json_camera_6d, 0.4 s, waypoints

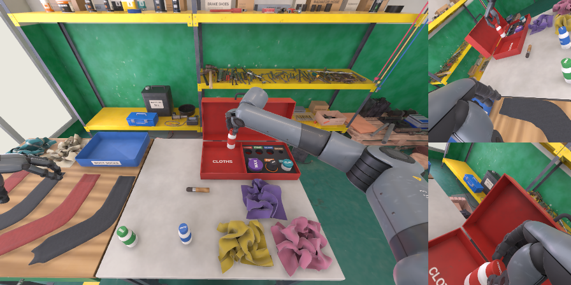R 84 -57 728, 0 74 67, -30 -64 71, 19, tips 17 28 123, 25 64 125, 6 63 124, -13 42 57. L -530 127 465, -1 74 67, -72 46 -52, 96, tips 17 13 122, 29 -106 123, 6 -107 125, -18 -107 121. Base. Head 0 42. Camera 1462, 0 -74 -67
{"right": {"position": [0.084, -0.057, 0.728], "rotation": [-0.953, 0.201, -0.229, -0.304, -0.639, 0.706], "gripper": 0.019, "thumb": [0.017, 0.028, 0.123], "index": [0.025, 0.064, 0.125], "middle": [0.006, 0.063, 0.124], "ring": [-0.013, 0.042, 0.057]}, "left": {"position": [-0.530, 0.127, 0.465], "rotation": [0.693, 0.489, -0.529, -0.720, 0.458, -0.520], "gripper": 0.096, "thumb": [0.017, 0.013, 0.122], "index": [0.029, -0.106, 0.123], "middle": [0.006, -0.107, 0.125], "ring": [-0.018, -0.107, 0.121]}, "base": [0.000, 0.000, 0.000], "head": [0.001, 0.734]}

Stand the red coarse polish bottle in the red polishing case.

{"right": {"position": [0.177, -0.061, 0.753], "rotation": [-0.969, 0.160, -0.187, -0.247, -0.652, 0.717], "gripper": 0.005, "thumb": [0.019, 0.044, 0.118], "index": [0.024, 0.055, 0.122], "middle": [0.006, 0.056, 0.121], "ring": [-0.013, 0.041, 0.058]}, "left": {"position": [-0.530, 0.127, 0.465], "rotation": [0.693, 0.489, -0.529, -0.721, 0.458, -0.521], "gripper": 0.096, "thumb": [0.017, 0.013, 0.122], "index": [0.029, -0.106, 0.123], "middle": [0.006, -0.107, 0.125], "ring": [-0.018, -0.107, 0.121]}, "base": [0.000, 0.000, 0.000], "head": [-0.001, 0.734]}
